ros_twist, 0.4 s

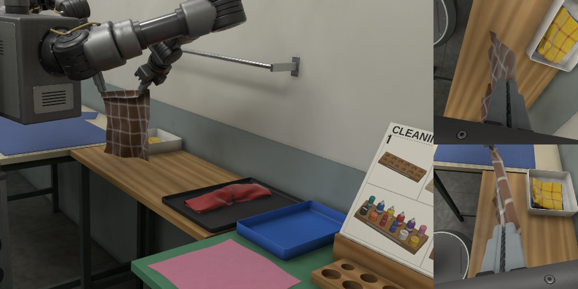R 437 -78 309, 16 71 -68, 97 1 24, 2. L 435 145 272, 24 -19 -95, 97 0 24, 2. Base. Camera -669 -1353 598, 73 62 -27, 66 -75 5

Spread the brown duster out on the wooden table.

right_twist: {linear: {x: 0.000, y: -0.002, z: 0.000}, angular: {x: 0.00, y: 0.00, z: -0.01}}
right_gripper: {position: 0.000}
left_twist: {linear: {x: 0.000, y: 0.000, z: 0.000}, angular: {x: 0.00, y: 0.00, z: 0.00}}
left_gripper: {position: 0.000}
cmd_vel: {linear: {x: 0.000, y: 0.000}, angular: {z: -0.422}}
